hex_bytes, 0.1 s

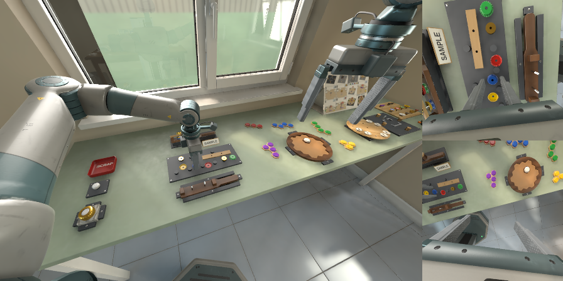R 325 219 334, 0 100 0, 100 0 -9, 128. L -74 510 408, 0 100 0, 31 0 -95, 44. Camera 540, 0 68 74, 100 0 0

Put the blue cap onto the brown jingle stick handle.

8008008008008008000008037FF81C800800800A88
